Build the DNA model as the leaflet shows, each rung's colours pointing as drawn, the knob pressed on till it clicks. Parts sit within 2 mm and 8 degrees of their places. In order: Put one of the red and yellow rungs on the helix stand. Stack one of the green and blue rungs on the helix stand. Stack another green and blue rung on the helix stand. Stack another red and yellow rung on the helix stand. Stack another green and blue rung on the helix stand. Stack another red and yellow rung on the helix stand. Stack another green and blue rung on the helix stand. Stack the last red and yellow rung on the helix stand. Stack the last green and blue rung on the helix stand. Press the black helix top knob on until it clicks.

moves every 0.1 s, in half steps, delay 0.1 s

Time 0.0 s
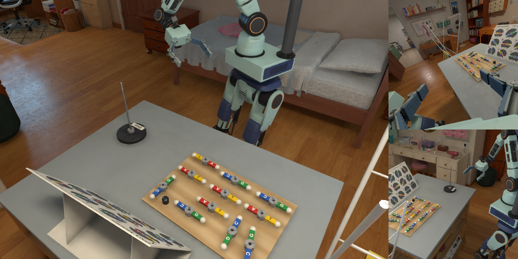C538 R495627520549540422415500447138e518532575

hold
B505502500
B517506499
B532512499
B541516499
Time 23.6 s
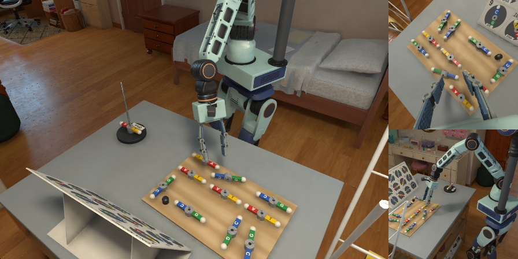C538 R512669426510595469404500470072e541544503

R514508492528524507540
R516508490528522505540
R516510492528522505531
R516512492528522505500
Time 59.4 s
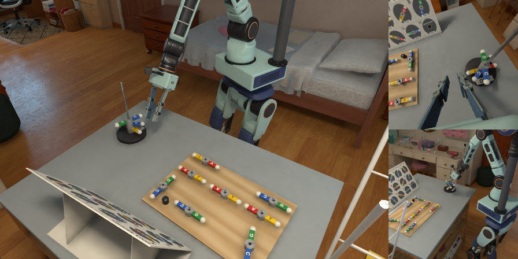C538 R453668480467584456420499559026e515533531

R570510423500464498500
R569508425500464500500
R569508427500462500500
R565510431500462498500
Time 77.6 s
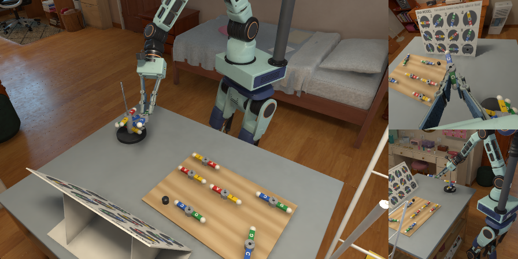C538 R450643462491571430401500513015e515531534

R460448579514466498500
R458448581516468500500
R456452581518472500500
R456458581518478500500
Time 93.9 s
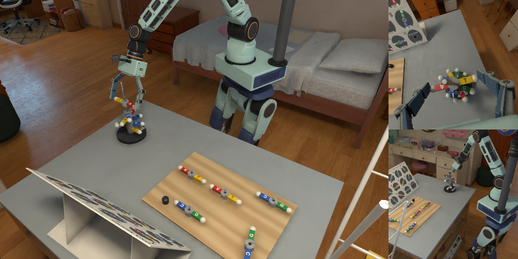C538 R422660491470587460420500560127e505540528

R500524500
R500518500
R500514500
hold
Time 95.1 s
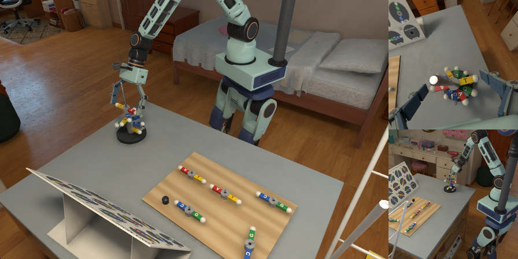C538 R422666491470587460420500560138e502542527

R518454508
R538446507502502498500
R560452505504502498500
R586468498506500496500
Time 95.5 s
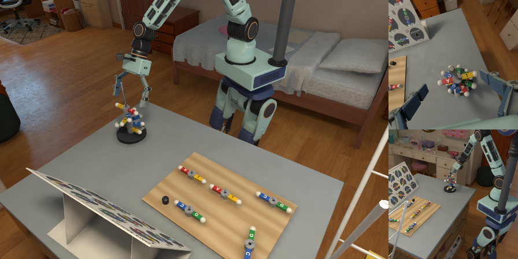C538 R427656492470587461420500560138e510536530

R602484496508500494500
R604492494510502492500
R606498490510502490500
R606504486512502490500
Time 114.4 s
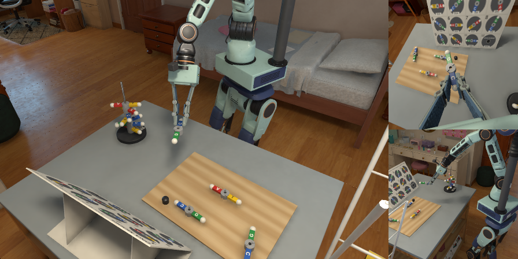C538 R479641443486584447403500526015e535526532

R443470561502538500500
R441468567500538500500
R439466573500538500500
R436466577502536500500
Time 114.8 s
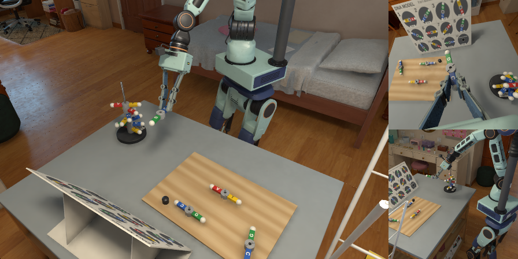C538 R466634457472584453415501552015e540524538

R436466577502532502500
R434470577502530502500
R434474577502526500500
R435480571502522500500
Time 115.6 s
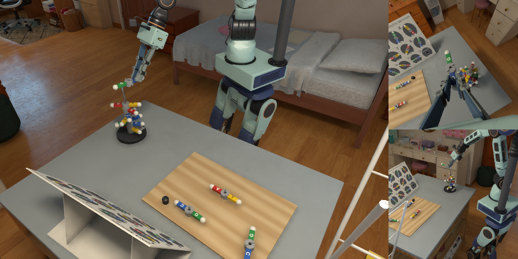C538 R440624486458584466438501578015e539522543

R472504525502506500500
R486502512500504500500
R496500504
hold
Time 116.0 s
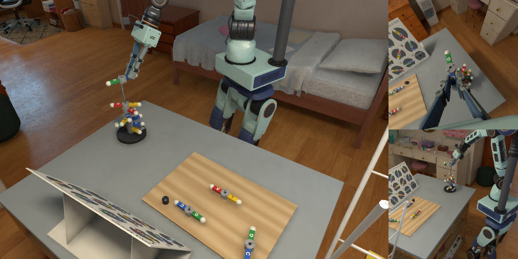C538 R434624492456584468442500581015e537523541

hold
R494502510
R490502520
R488504524
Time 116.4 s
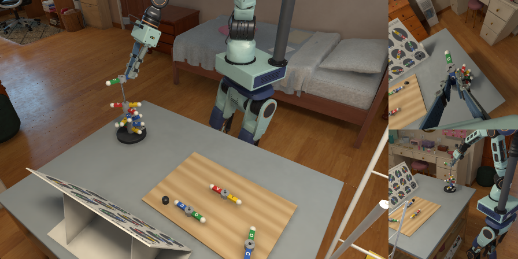C538 R433624493456584469442500581015e537523541

R488504522
R492506516
R496508510
R498510504
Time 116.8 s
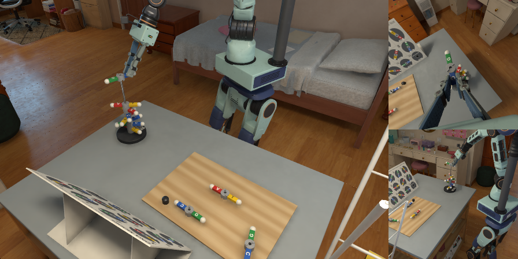C538 R431625497456584468442500581015e535523542

R498510500
R500512500
R500514500
R500516500
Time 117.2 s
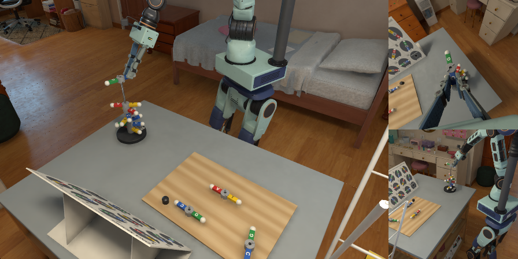C538 R431628498456584469442500582015e534523541

R500514500
R502510500
hold
hold
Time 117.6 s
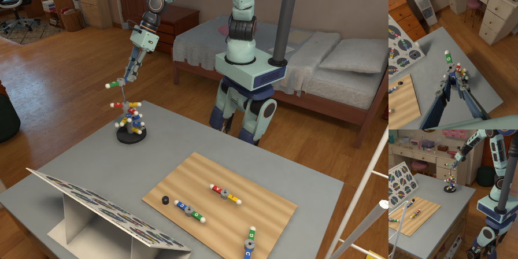C538 R431631498455584469442500582015e533524540

hold
R502522498
R500544498
R500556498
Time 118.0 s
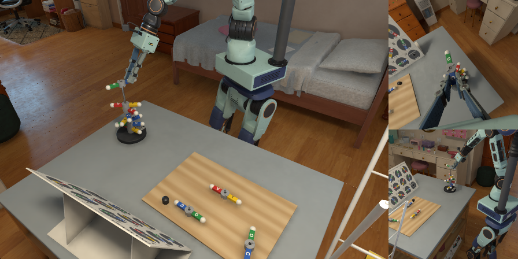C538 R431636498455584469443500582015e530525539

R500552498
R502548498
R500544498
R500538498498498500500
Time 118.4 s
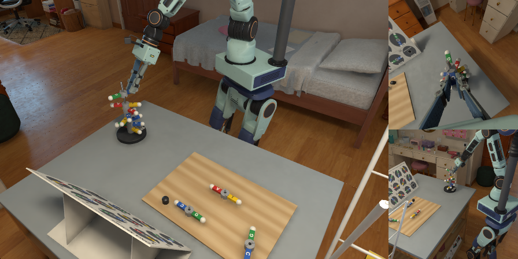C538 R431647498456584469443500582015e523527537

R500530498
R500524496
R500518496
R500510496
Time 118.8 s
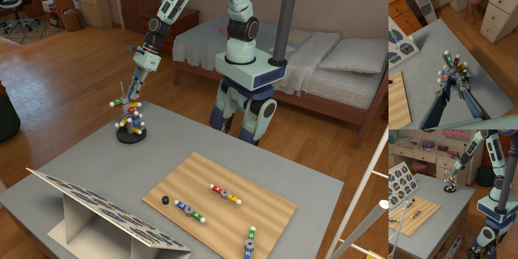C538 R431652498456584468442500582015e520528537

hold
hold
hold
R500500496500498500511
hold
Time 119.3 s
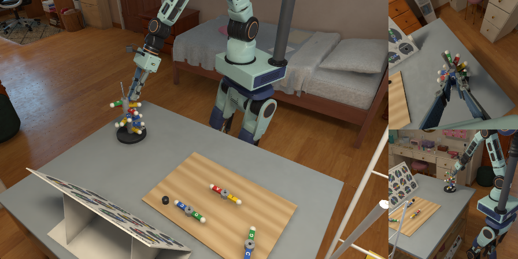C538 R431653498456584469442500582015e519529537

hold
R498498502
R500488504
R506470506
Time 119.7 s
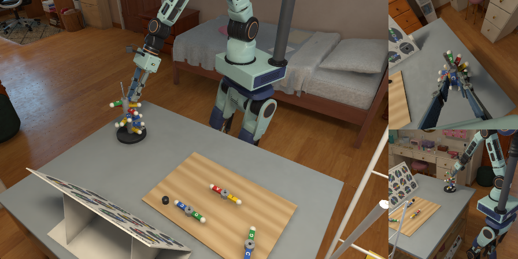C538 R431652498456584468442500581026e518529537

R520458496
R536456477
R551470455500502502500
R563494435498502504500
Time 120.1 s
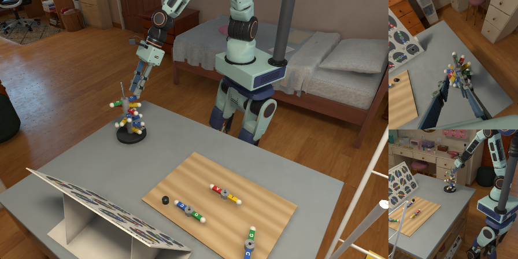C538 R438643493455583468442500581026e530525539

R568510421496500506500
R568518419496500506500
R570522417494500508500
R570522417494500508500
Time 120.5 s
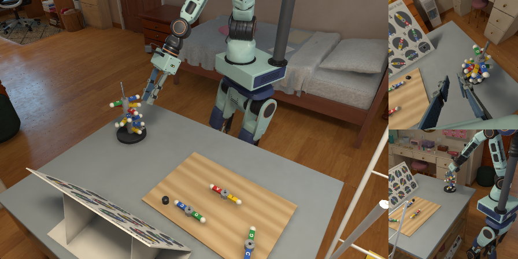C538 R452646478451580466442500582026e534525537

R564520423494500508500
R568522417492498508500
R568522417492498508500
R566522419494498508500
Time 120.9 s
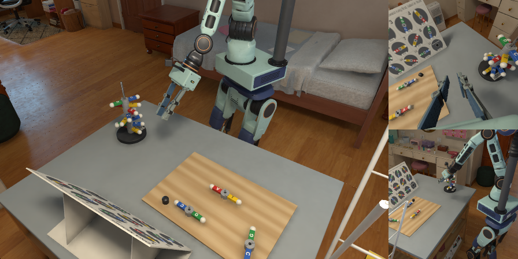C538 R467651460446575462442500582026e533527531

R568524417494496508500
R568522417494494506500
R566522419496490502500
R568522417498488500500
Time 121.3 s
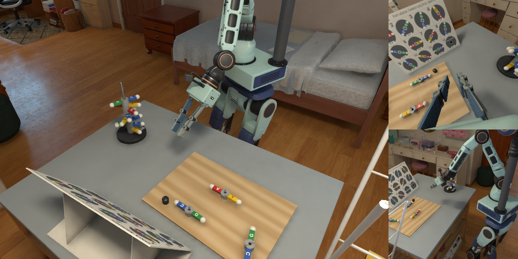C538 R482656442444571458440500580026e536532520

R568524417500484500500e523528454
R568524419502482498500
R570522419504478496500
R568522421504476494500
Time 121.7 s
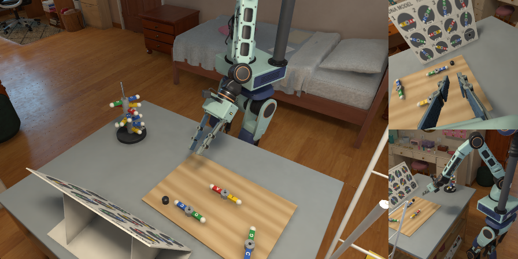C538 R498662424450572452431500572026e541539509

R568522419506474494500
R570524417508472494500
R570524417508472494500
R568524419508474494500
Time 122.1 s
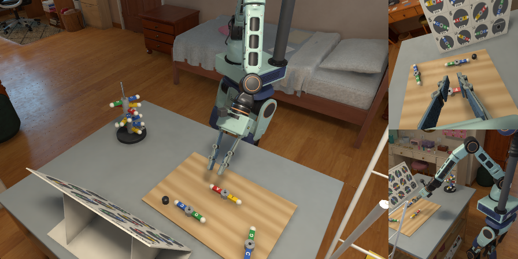C538 R515668404465578448417499555026e542548499

R564524419508478494500
R564528417508480494500
R558532421506482496500
R553532427504486498500
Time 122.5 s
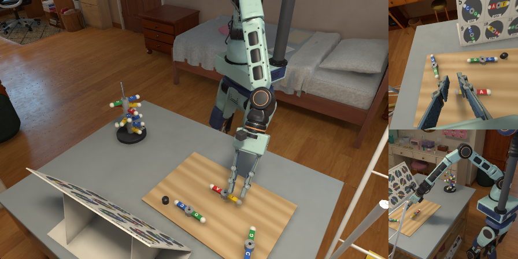C538 R528673389475582449410499544026e537557492

R541530437502490498500
R531530445500492498500
R519528458500494500500
R511526470498494500500
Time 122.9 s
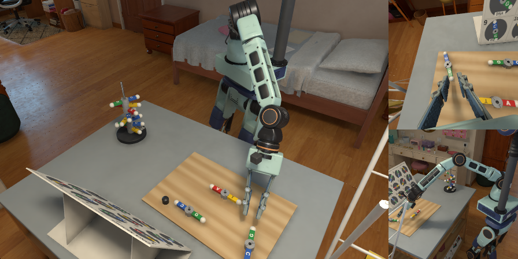C538 R537680376480584450407500537026e535572484

R504518480
R500508492
hold
R500500500
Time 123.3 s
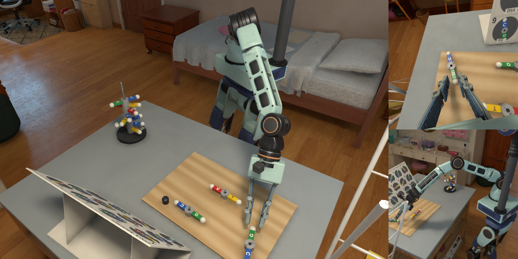C538 R538683372481584449407500536026e535579481

hold
R500508498
R498520494500498500500
R496530490
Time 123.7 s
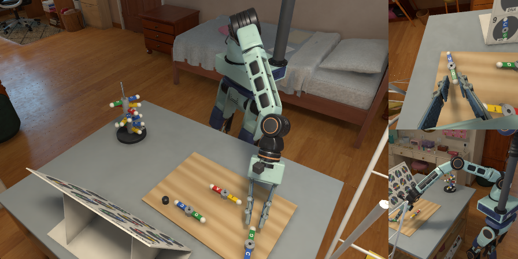C538 R538685372481584449406500535026e536579481

R494530486
R496524486
R496520488
R496516490
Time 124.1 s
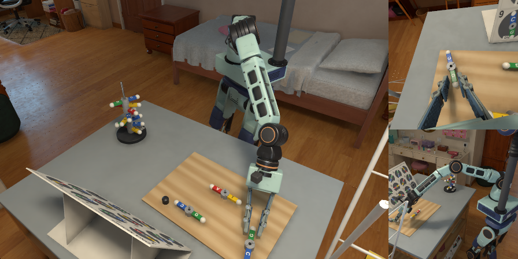C538 R537691369481584449406500535026e535586479

R498512490
R500508494
R500502498
hold
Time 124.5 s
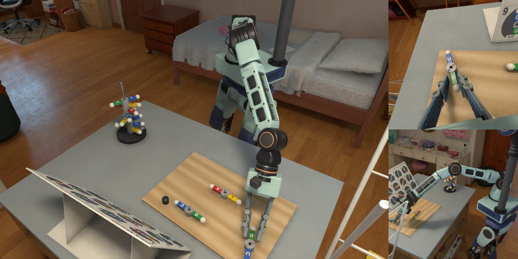C538 R536693368481584449406500535026e535590478

hold
R500500500500500500474
hold
hold
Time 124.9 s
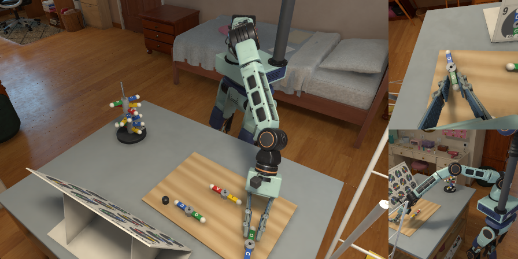C538 R536693368481584449406500535019e535590478

hold
hold
hold
R500490500
R500470500
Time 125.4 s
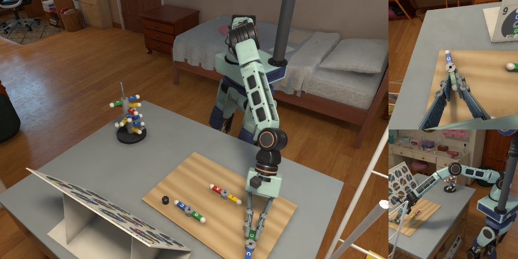C538 R536693368481584449406500535015e535590478

R494448502
R484432508
R464430521
R441432531498500502500
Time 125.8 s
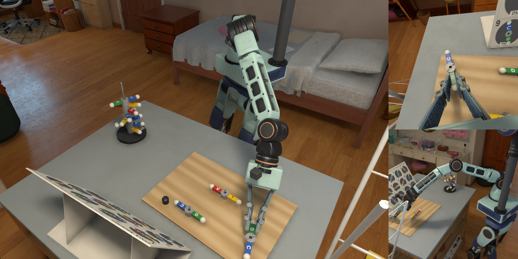C538 R535683368481584448406500535015e533582480

R427442541496500502500
R417450546496500502500e465432545
R415458548494500502500
R415462548494500502500
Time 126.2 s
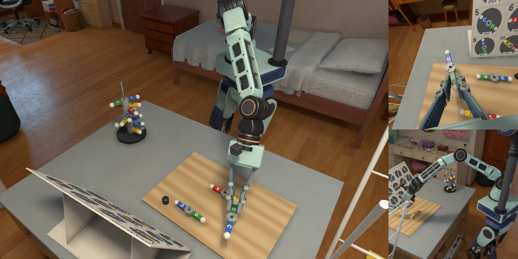C538 R520669376480581446406500534015e525567489

R411462550492500502500
R411464548492500502500
R415468550492500504500
R415468554492500504500
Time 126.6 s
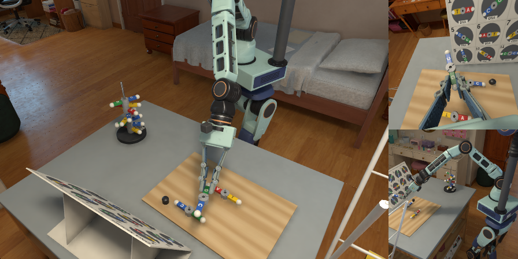C538 R500661387479577440406500534015e519555499

R419466558492500502500
R421466562492500502500e521458532
R427466565494500502500e533462525
R431464569496500504500e515466532
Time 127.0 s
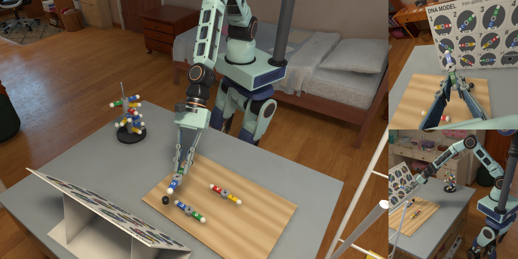C538 R482654399477573435406501533015e520546508

R433468575e491468544
R434468579500500500500
R444468583
R450468587502500498500
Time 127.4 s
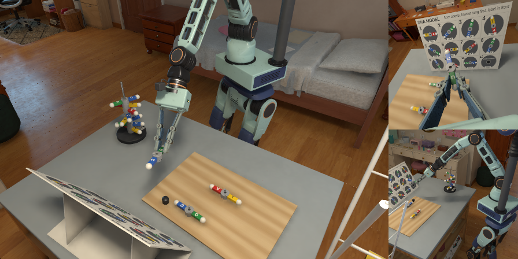C538 R467646415476571433406500533015e520538517

R454470589506500498500
R458470593508500498500
R464470595508500496500
R468468597510500496500
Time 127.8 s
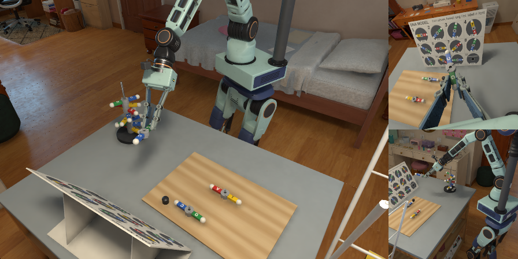C538 R456639434477573435406500533015e520532528

R470470599512498496500
R472470597512498496500
R472472597510500496500
R470474599510500496500
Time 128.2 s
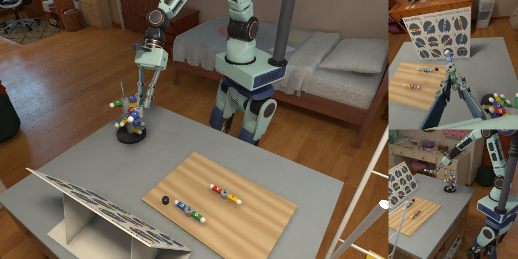C538 R449632456480578440405500532015e524527537

R468476597510500496500
R466478597510500498500
R466480591508500498500
R466484585506500498500
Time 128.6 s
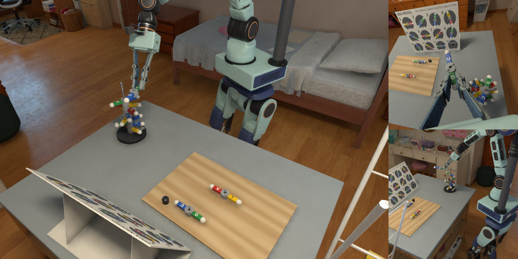C538 R443626477482582445405500532015e525524545

R467490571
R469496559502500500500
R475500545502500500500
R479504534
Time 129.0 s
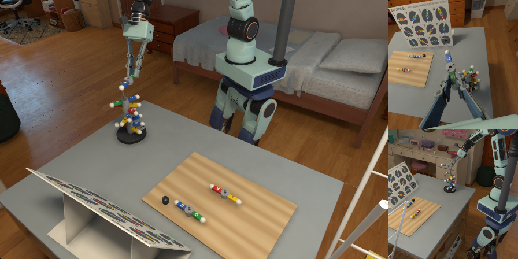C538 R435624493482583448405500532015e523524548

R484504522
hold
R498498502
hold
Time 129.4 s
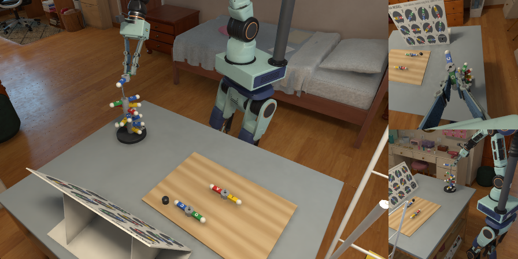C538 R432624498483584448405500532015e521525548

hold
R490502504
R478504510
R474504515
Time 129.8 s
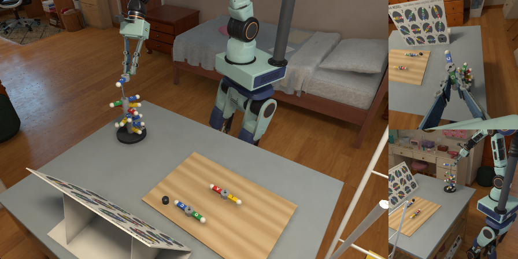C538 R431624499482584448405500532015e520525548

R476504514
R484506510
R490508504
R496508500
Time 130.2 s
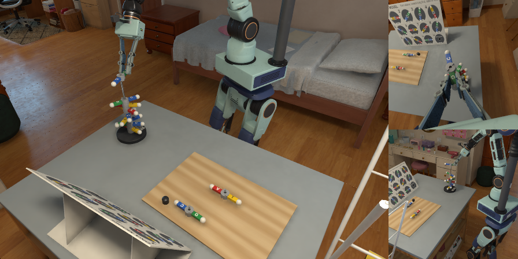C538 R426625502483584448405500532015e516527547

R498510500
R500514500
R500516500
R500516500
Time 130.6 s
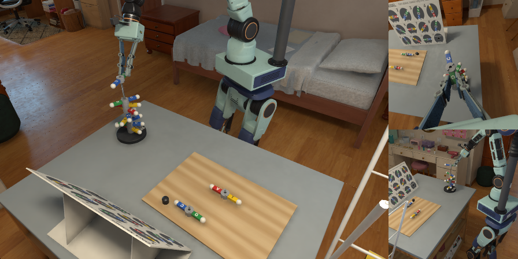C538 R425628502482584448405500532015e515528546

R500514500
R500508500
hold
R500500500
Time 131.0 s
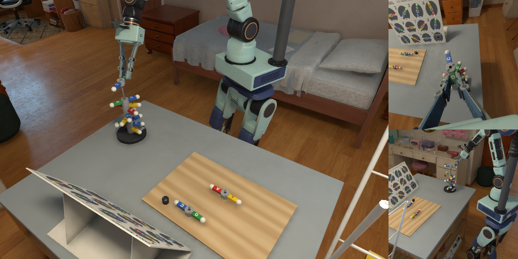C538 R425631502482584448405500532015e514528546

hold
R500504500
R500518500
R500532500
R500540500e484512484
